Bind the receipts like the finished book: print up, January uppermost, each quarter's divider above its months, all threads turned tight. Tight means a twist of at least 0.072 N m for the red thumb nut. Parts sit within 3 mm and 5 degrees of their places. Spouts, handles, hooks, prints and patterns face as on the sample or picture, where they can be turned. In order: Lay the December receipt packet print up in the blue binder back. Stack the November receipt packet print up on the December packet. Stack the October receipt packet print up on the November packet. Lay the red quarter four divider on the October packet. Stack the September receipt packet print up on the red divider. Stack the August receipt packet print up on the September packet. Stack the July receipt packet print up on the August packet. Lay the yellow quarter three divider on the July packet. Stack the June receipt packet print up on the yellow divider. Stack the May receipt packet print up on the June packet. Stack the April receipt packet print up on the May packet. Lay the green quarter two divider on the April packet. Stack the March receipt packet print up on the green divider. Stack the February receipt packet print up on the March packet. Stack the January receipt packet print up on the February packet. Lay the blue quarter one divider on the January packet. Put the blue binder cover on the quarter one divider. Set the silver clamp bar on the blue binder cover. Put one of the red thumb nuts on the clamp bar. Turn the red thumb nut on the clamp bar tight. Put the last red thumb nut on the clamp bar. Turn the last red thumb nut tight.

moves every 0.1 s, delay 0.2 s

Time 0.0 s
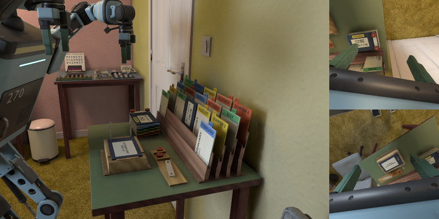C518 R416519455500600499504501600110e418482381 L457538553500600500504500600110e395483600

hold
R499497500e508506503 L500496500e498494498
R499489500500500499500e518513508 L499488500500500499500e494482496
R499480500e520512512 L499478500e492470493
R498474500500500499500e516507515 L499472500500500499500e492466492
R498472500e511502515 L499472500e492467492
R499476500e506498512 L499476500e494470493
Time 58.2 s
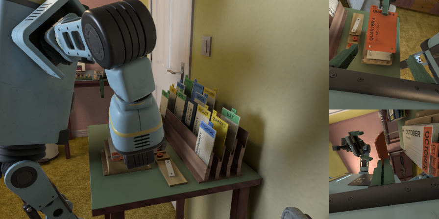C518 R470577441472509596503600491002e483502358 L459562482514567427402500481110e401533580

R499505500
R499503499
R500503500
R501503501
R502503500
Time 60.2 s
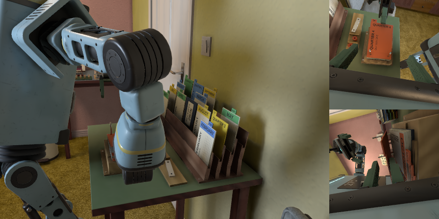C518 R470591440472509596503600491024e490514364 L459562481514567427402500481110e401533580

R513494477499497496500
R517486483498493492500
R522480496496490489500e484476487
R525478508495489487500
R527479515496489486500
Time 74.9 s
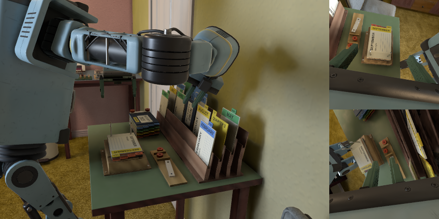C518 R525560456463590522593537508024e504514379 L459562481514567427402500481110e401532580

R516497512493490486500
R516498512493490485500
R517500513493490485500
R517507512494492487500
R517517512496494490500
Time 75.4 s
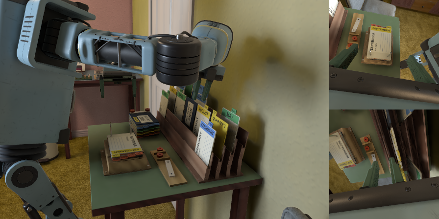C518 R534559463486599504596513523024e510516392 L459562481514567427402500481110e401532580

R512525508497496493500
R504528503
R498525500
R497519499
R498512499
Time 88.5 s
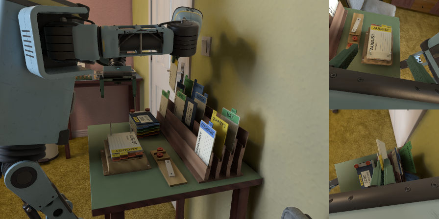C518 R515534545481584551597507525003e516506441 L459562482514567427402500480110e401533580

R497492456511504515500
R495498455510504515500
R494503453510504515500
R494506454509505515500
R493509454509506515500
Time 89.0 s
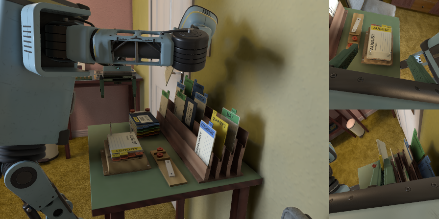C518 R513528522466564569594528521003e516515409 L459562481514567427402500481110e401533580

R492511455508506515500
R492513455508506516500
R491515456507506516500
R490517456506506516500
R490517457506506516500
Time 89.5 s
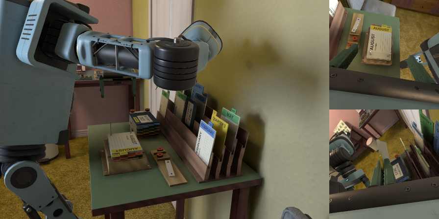C518 R508533497460540582585551517003e502515378 L459562481514567427402500481110e401533580

R490518459506507516500
R489520460505507516500e474478475
R487520460504507516500e475483479
R486520461504507516500e478484483
R485522463503507517500e483487489
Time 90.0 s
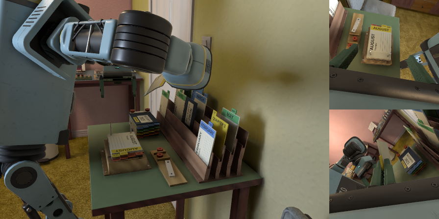C518 R502543474463519591568573513003e487503361 L459562482514567427402500481110e401533580

R485522464503507517500e485489490
R483523465502507516500
R482522466502507516500
R480524469502507517500
R479525472501507517500
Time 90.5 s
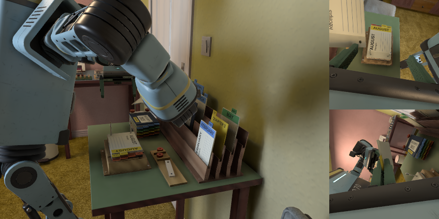C518 R494555453473503596543590509003e479497356 L459562481514567427402500481110e401533580

R477525475501507516500
R474525478501507516500
R472524484500507516500
R472522490500506516500
R477516496500504512500
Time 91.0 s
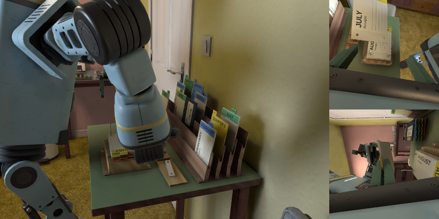C518 R481568439488495599514599507003e482501357 L459562481514567427402500481110e401533580

R484511500500503508500
R492505501500502504500
R497502500
hold
hold
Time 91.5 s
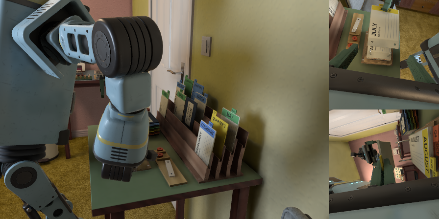C518 R472575437497493600498600507003e485506359 L459562481514567427402500481110e401533580

R500504505500501500500
R499509509500502500500
R499511511
R499510510
R500508506
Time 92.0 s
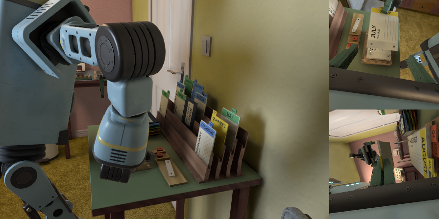C518 R471577440498493600498600507003e488511361 L459562481514567427402500481110e401533580

R500507502
R499505500
R498503499
R499503500
R501503502
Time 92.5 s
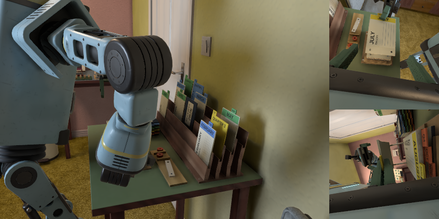C518 R471581442498493600498600507003e490514363 L459562481514567427402500481110e401533580

R502503501
R502503500
R501503498
R499504498
R499508499
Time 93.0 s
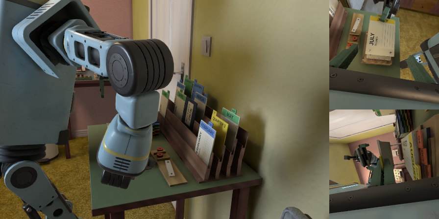C518 R472583442498493600498600507003e490516364 L459562481514567427402500481110e401533580

R499511500
R499508500
hold
hold
hold
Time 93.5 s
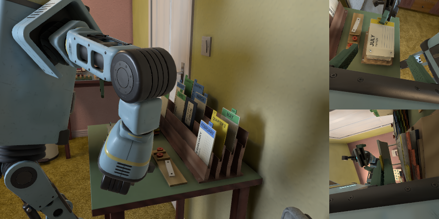C518 R471587442498493600498600507003e492519366 L459562481514567427402500481110e401533580

R500500500500500500521
hold
hold
hold
R500500500498500499500
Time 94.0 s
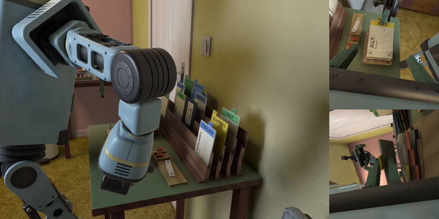C518 R471587442498493600498600507024e492519366 L459562481514567427402500481110e401533580

R501501500493500498500
R502505496492500498500
R504511489
R506512481
R508506475500500500500
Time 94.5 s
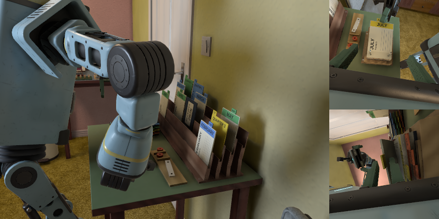C518 R472588441498502600501600498024e491516364 L459562481514567427402500481110e401533580

R512497475499498497500
R518487480498493491500
R524482487497489487500
R527482492496488486500
R528482497496488486500
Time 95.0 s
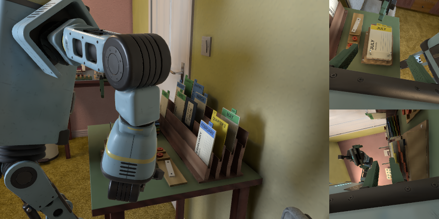C518 R479587429491504600510599497024e487508360 L459562481514567427402500481110e401533580

R528483499496488486500
R527485501495488487500
R526486502494488487500
R525486503494488487500
R524487503494489487500
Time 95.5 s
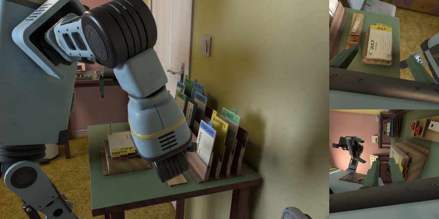C518 R494578428471518594536593493024e482498358 L459562481514567427402500481110e401533580

R523488503493489487500
R522489504493489487500
R522490504493489487500
R521490505492489487500
R521490505492489487500
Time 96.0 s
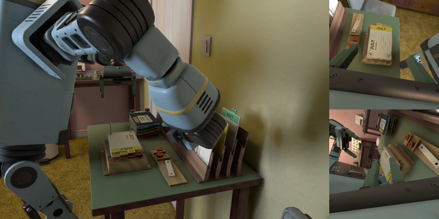C518 R507571429458539582560580492024e482496358 L459562481514567427402500481110e401533580

R520491504492489488500
R519491504491489488500
R520492504491489487500
R519492505491489487500
R518493505491490488500
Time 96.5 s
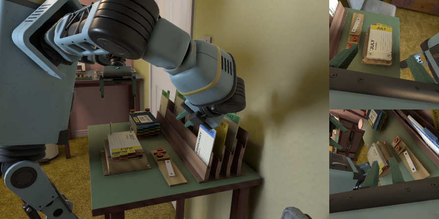C518 R518566432454562564578562496024e486498361 L459562481514567427402500481110e401533580

R518493504491490488500
R518493504491490488500
R518494505490490487500
R517495505490490487500
R516495504490490488500
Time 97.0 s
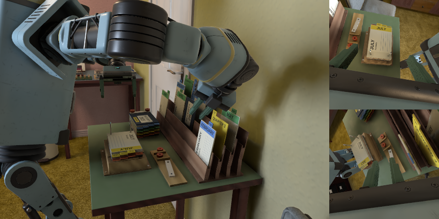C518 R529562434461582542591542504024e492504365 L459562481514567427402500481110e401533580

R517495504490490487500
R517496505490490487500
R516497505490490488500
R517498505490491488500
R518499505490491487500
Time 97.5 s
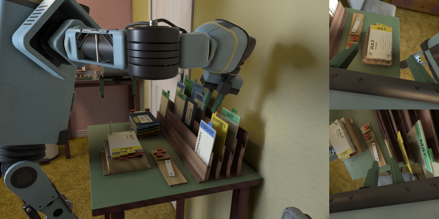C518 R538560436477595519597521516024e498512372 L459562481514567427402500481110e401533580

R518505505491491488500
R517515505492493490500
R512524503494496494500
R504527500
R498525499
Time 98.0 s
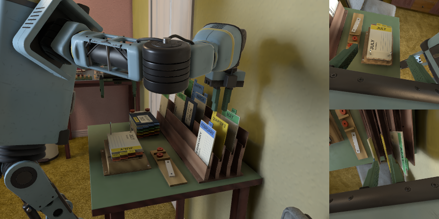C518 R548564439495600500596504529024e503519379 L459562481514567427402500481110e401533580

R496519499500500499500
R497512499
R499505500
hold
hold
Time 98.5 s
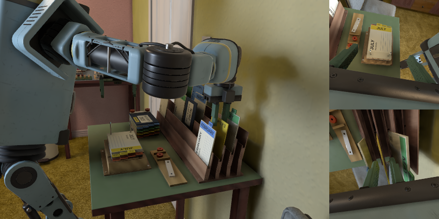C518 R547574439497600498595503530024e502520378 L459562481514567427402500481110e401533580

hold
R500500500500500500476
hold
hold
hold
hold
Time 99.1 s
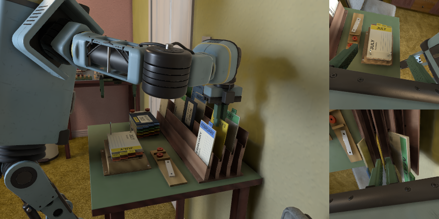C518 R547574439497600498595503530002e502520378 L459562481514567427402500481110e401533580

hold
R501494500
R501483500
R501470501501500501500
R501460502502500501500
R502458504506501503500
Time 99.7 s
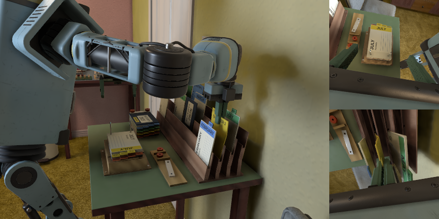C518 R547569439497600499595503530002e503519379 L459562481514567427402500481110e401533580

R502464506511502506500
R502471507515502508500
R502476506516502508500
R500478505517503508500
R497478505517504509500
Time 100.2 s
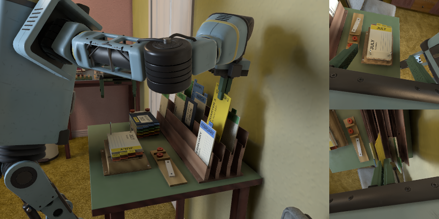C518 R548549442488598518596507528002e503516379 L459562481514567427402500481110e401533580

R495477505516504510500
R493477505516504510500
R488480503515504510500
R483482502515504510500
R478485501515505511500
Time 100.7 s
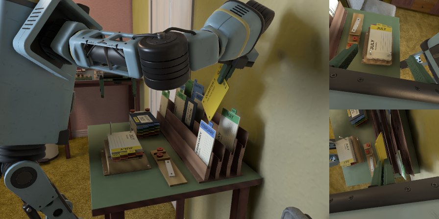C518 R546537445474584548596516524002e500512374 L459562482514567427402500481110e401533580

R474490499514505512500
R472496497514505512500e475472478
R470501496514505512500
R470504495513506513500
R469508494511506514500
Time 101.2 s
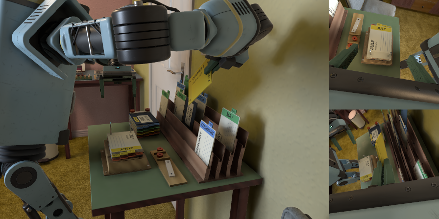C518 R532532444464560571593530521002e487498361 L459562482514567427402500481110e401533580

R469511494510506514500
R468513494510506515500
R467515493509506516500
R467517493507506516500
R467519493505506516500
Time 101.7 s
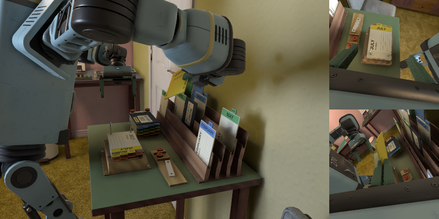C518 R515537441462533586585550518002e475490355 L459562481514567427402500481110e401533580

R468520493503506517500
R469522493502505518500
R469523494501505518500
R469523494499505518500
R470524494497504518500
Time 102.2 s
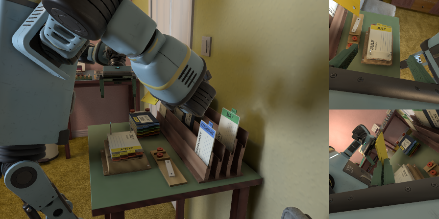C518 R497548438465514593566573514002e471488353 L459562481514567427402500481110e401533580

R472524495497503518500
R474524496496503518500
R476524497495503518500
R478524498494503518500
R480525500494502517500
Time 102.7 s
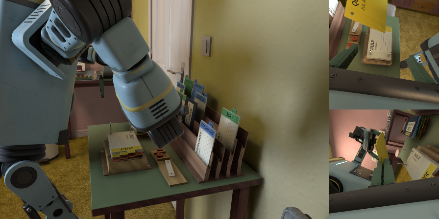C518 R481561435469507595538592505002e475491355 L459562481514567427402500481110e401533580

R483525503493501517500
R487522504494501516500
R493518505495501512500
R497511504497501507500
hold
